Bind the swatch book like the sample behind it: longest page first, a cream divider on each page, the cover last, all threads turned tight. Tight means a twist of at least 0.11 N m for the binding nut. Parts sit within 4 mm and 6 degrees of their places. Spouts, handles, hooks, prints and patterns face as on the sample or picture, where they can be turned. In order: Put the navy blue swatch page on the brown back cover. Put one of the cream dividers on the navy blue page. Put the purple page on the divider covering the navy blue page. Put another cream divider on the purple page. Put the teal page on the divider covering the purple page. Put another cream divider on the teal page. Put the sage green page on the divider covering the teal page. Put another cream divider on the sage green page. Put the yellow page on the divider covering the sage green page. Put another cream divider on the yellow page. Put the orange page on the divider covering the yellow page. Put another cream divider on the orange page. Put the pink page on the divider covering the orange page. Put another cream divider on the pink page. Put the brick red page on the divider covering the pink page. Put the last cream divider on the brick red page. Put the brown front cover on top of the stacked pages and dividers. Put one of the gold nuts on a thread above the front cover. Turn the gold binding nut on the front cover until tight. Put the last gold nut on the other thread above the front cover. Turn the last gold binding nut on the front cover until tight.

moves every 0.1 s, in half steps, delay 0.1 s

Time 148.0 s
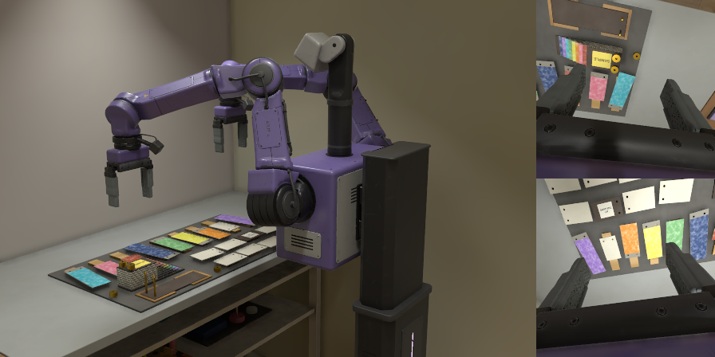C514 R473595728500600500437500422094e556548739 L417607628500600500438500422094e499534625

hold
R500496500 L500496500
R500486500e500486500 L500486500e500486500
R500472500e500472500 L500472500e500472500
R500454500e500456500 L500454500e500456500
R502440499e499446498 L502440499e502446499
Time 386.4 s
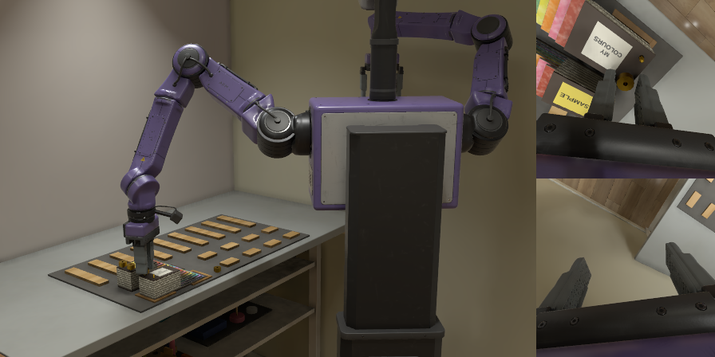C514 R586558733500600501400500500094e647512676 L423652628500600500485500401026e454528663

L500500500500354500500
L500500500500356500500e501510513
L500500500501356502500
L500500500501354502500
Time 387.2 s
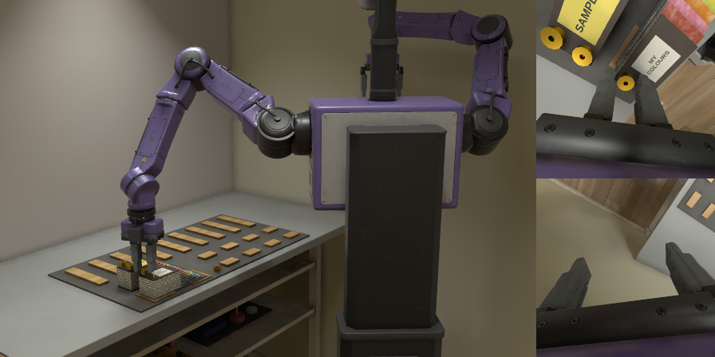C514 R586558733500600501400500500094e647512676 L422652628500600500599500484026e455530667

hold
L500500500500494500483
hold
hold
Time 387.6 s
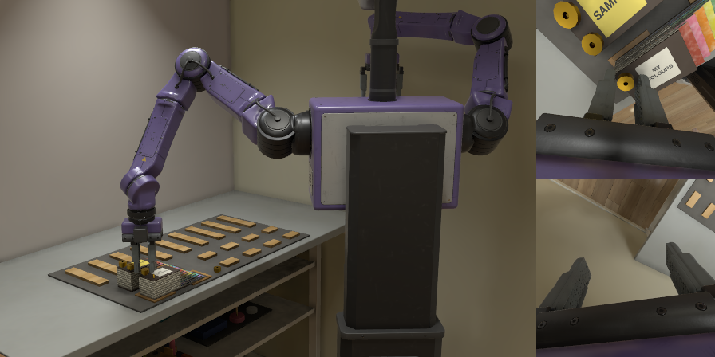C514 R586558733500600501400500500094e647512676 L422652628500600500600500506026e455530667

hold
L500500500500514500500
L500502500500554500500
L500502500500598500500e497500495
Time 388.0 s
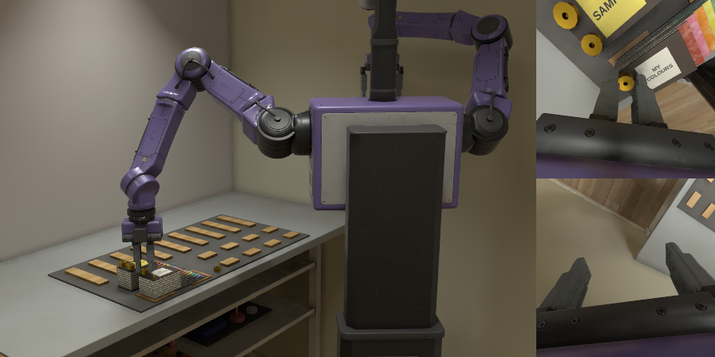C514 R586558733500600501400500500094e647512676 L422652628500600500600500504020e455530667

L500504500500630500500
L500504500500644500500e497500495
L500504500500648500500
L500504500500650500500
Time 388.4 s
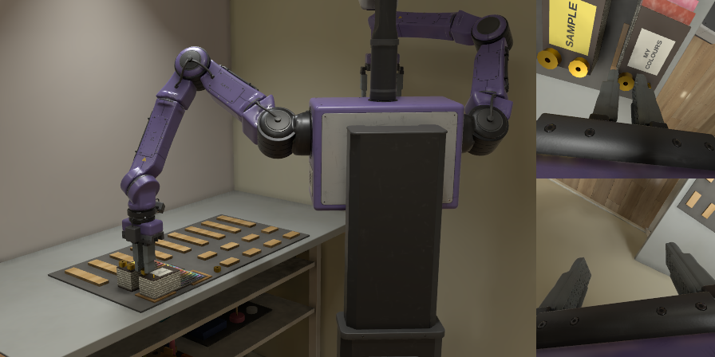C514 R586558733500600501400500500094e647512676 L422652628500600500586500450020e455530666

L500504500500650500500
L500504500500650500500e495496489
L500504500500650500500
L500504500499650498500
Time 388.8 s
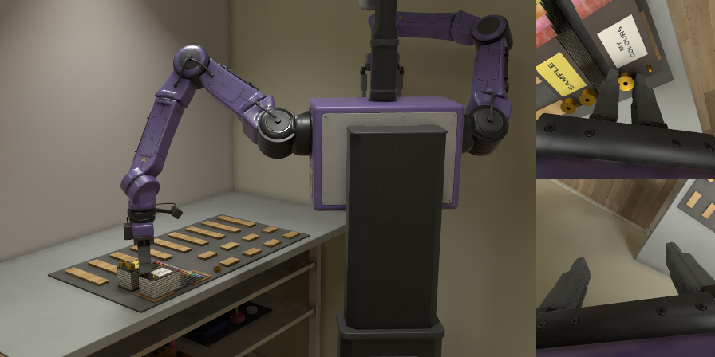C514 R586558733500600501400500500094e647512676 L422652628500600500514500401020e454528664

L500504500499652498500
L500504500500652500500e494492483
L500504500500652500500
L500504500500642500500
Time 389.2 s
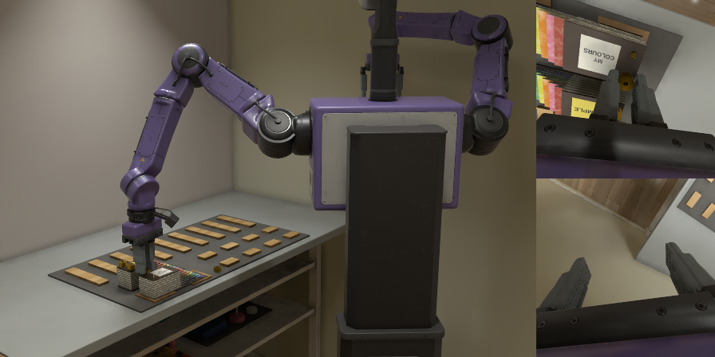C514 R586558733500600501400500500094e647512676 L422652628500600500437500422020e454527662

L500504500500612500500
L500504500500582500500
L500504500500560500500
L500504500500550500500
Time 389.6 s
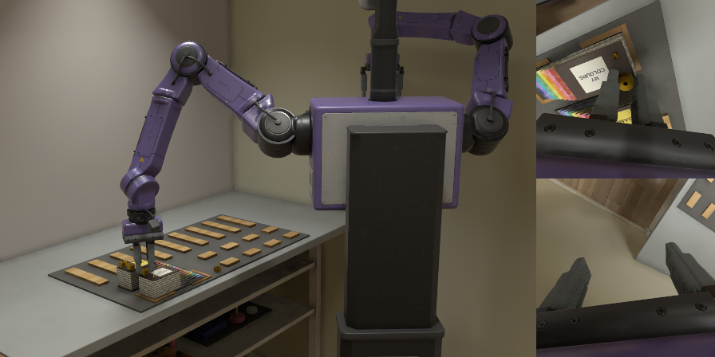C514 R586558733500600501400500500094e647512676 L422652628500600500404500471020e453526659

L500504500500546500500e497498495
L500504500500546500500
L500504500500544500500
L500502500500540500500
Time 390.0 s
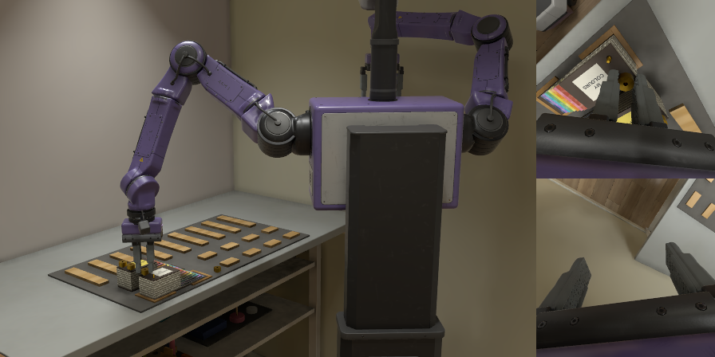C514 R586558733500600501400500500094e647512676 L422653628500600500400500493020e453525658

L500502500500528500500
hold
hold
hold
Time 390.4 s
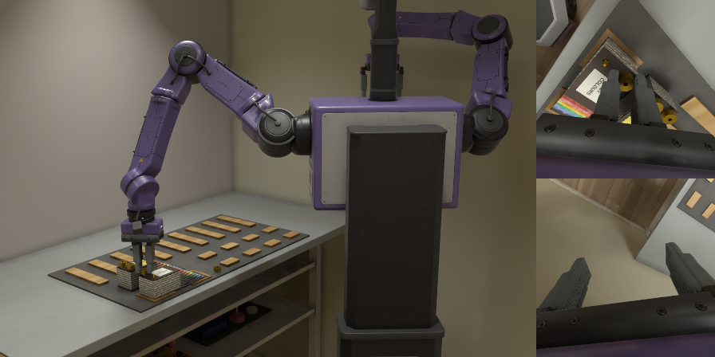C514 R586558733500600501400500500094e647512676 L422653628500600500401500511019e453525657

hold
L500502500500514500500
L500502500500528500500
L500504500500542500500
L500502500500548500500
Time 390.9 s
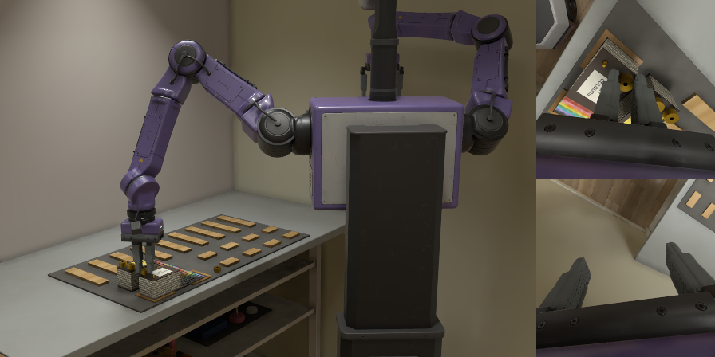C514 R586558733500600501400500500094e647512676 L422653628500600500401500517019e453525656

L500502500500550500500e498498492
L500502500500548500500
L500502500500536500500
hold
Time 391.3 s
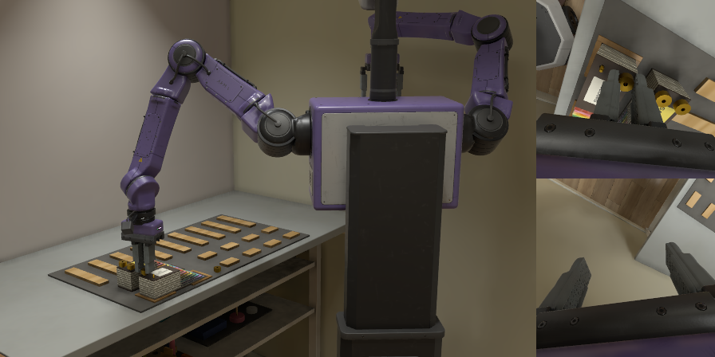C514 R586558733500600501400500500094e647512676 L422653628500600500407500538019e452524655

hold
hold
hold
L500502500500502500510
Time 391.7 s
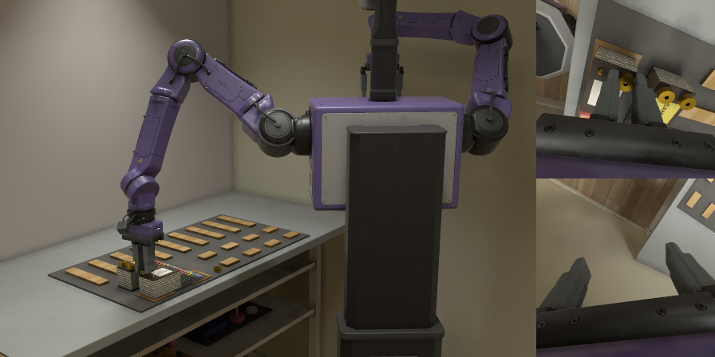C514 R586558733500600501400500500094e647512676 L422653628500600500412500548019e452524654

L500502500500502500509
hold
hold
hold
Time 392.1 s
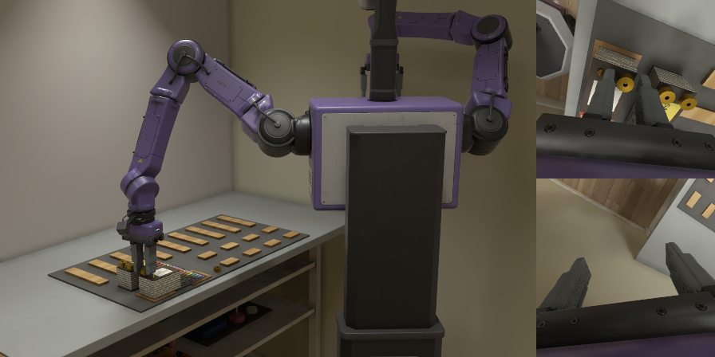C514 R586558733500600501400500500094e647512676 L422653628500600500413500549028e452524654

hold
L500488500
L502478499500498500500
L505470502500492500500
L511470508500482500500
L522478518500464500500
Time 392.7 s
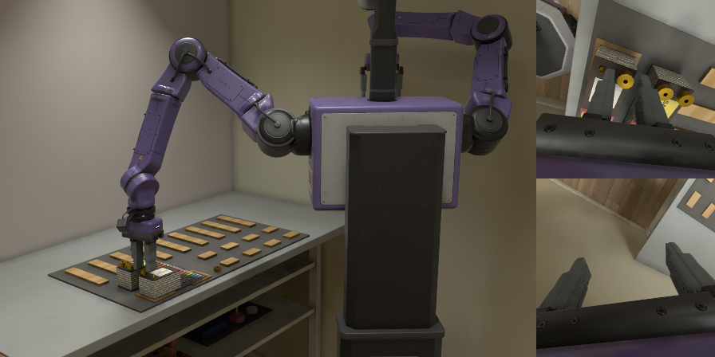C514 R586558733500600501400500500094e647512676 L423651628500600500412500548028e454522655

L533488529500444500500
L545496541500424500500e532490536
L555500547500408500500e537490540
L559502552500398500500e539490541
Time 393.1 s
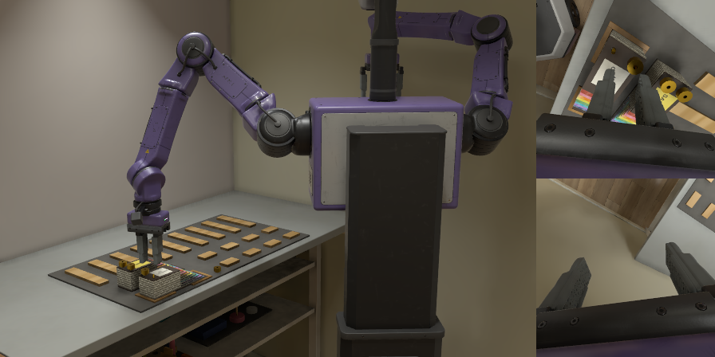C514 R586558733500600501400500500094e647512676 L427648632500600500403500525028e458520659

L563506554500394500500e537490536
L564510556502392499500e531492529
L563516554502390499500
L563522554502390499500
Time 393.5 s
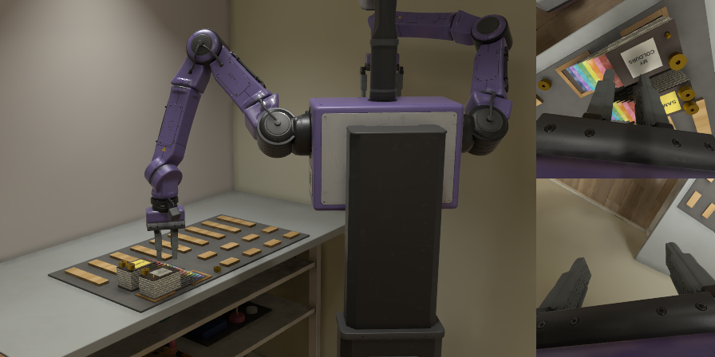C514 R586558733500600501400500500094e647512676 L436649640499600500405499470028e464518665

L563526554500390500500
L566528555500390500500
L564526556502390499500e494500492
L566526555502392499500
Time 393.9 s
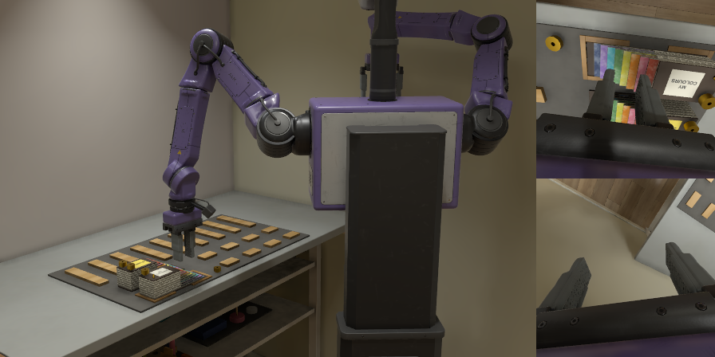C514 R586558733500600501400500500094e647512676 L446652649499600500438499421028e466517666

L563526554502392499500
L565528554501394497500
L561528551501396497500
L555526547502408499500
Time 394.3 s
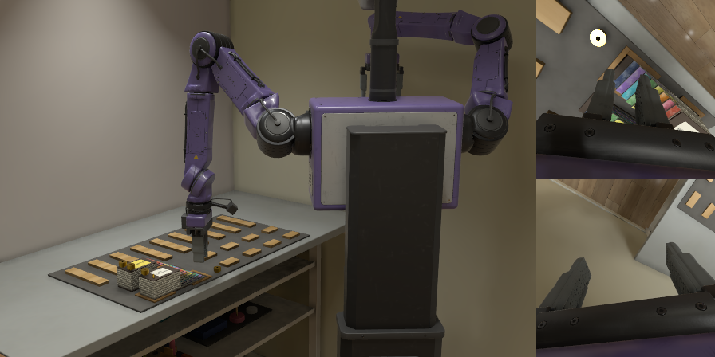C514 R586558733500600501400500500094e647512676 L456657658500600500492500400028e466519668

L546522538500422500500
L532518527500446500500
L521512517500466500500
hold
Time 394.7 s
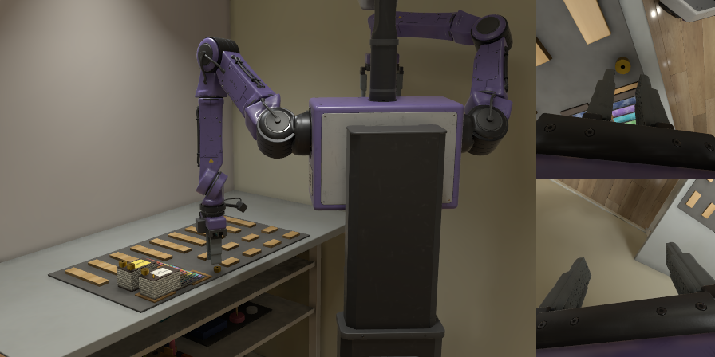C514 R586558733500600501400500500094e647512676 L464660664500600500537500407028e469522674

L504504505502492499500
hold
hold
hold
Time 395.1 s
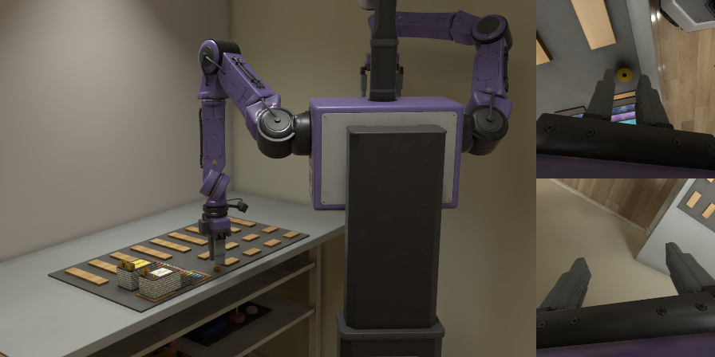C514 R586558733500600501400500500094e647512676 L465661665500600500544500410028e470523676

L501504502
L501512502
L501520502
L501526502
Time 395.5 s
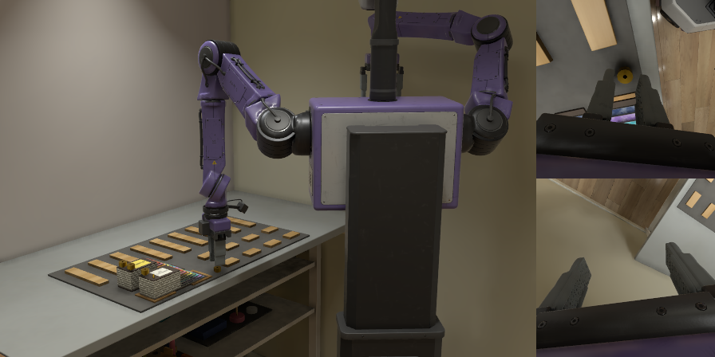C514 R586558733500600501400500500094e647512676 L465662666500600500544500410028e470524676

L501524502
L500518500
L500510500
hold
